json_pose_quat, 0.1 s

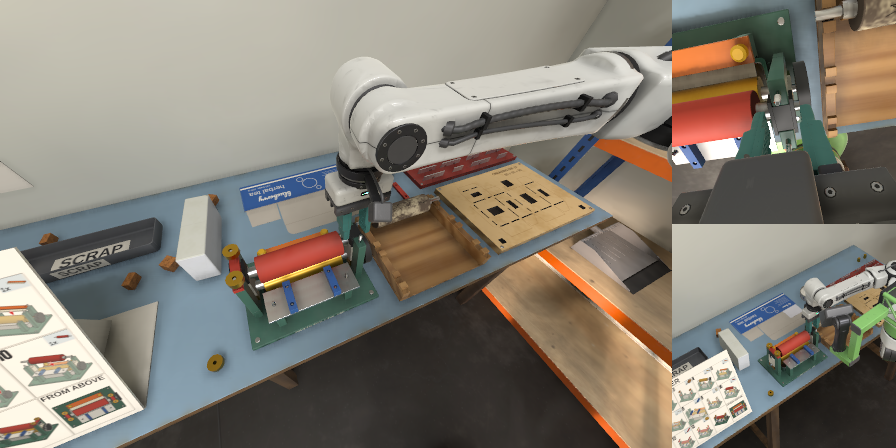R 742 16 148, 0 0 -100, -4 -100 0, 32. Base. Head -25 50. Camera 512 162 478, 58 -27 -76, -43 -91 0
{"arm": {"position": [0.742, 0.016, 0.148], "rotation": [0.001, -1.000, 0.019, 0.000], "gripper": 0.032}, "base": [0.000, 0.000, 0.000], "head": [-0.439, 0.870]}

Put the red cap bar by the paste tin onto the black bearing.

{"arm": {"position": [0.749, 0.006, 0.183]}}
